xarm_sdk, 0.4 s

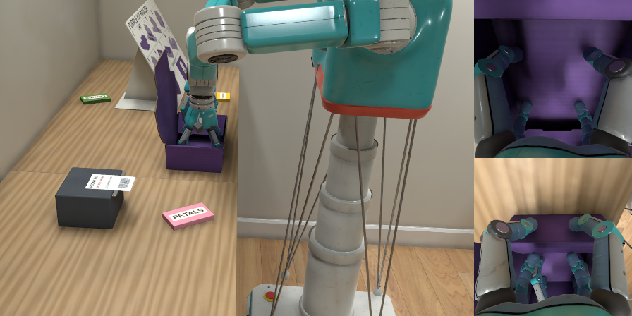R 423 -35 854, -1 8 -100, -72 70 6, 57, tips 0 -34 123, 35 0 123, 0 36 124, -37 0 123. L 406 87 815, 0 -1 -100, 69 73 -1, 95, tips 0 55 123, 54 0 123, 0 -54 124, -54 0 123. Base. Camera 282 1343 1433, 2 -89 -45, -100 -5 6
right.set_servo_cartesian([422.6, -34.9, 853.9, 176.4, 3.1, -134.4])
right.set_gripper_position(383)
right.move_thumb(0.0, -34.1, 123.2)
right.move_index(34.5, 0.0, 123.0)
right.move_middle(0.0, 36.1, 123.7)
right.move_ring(-36.8, 0.0, 123.4)
left.set_servo_cartesian([405.8, 86.9, 815.0, -179.7, 0.3, 136.6])
left.set_gripper_position(638)
left.move_thumb(0.0, 54.5, 123.2)
left.move_index(54.1, 0.0, 123.0)
left.move_middle(0.0, -53.5, 123.5)
left.move_ring(-54.0, 0.0, 122.7)
base.move(0.0, 0.0, 0.0)

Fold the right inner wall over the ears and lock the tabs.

right.set_servo_cartesian([425.1, -41.6, 841.8, 177.8, 3.4, -134.2])
right.set_gripper_position(314)
right.move_thumb(0.0, -26.1, 123.1)
right.move_index(27.9, 0.0, 123.0)
right.move_middle(0.0, 33.7, 122.8)
right.move_ring(-33.7, 0.0, 123.5)
left.set_servo_cartesian([405.6, 87.5, 805.6, -180.0, 1.5, 136.7])
left.set_gripper_position(656)
left.move_thumb(0.0, 54.4, 123.3)
left.move_index(47.1, 0.0, 125.0)
left.move_middle(0.0, -56.5, 122.6)
left.move_ring(-54.1, 0.0, 122.7)
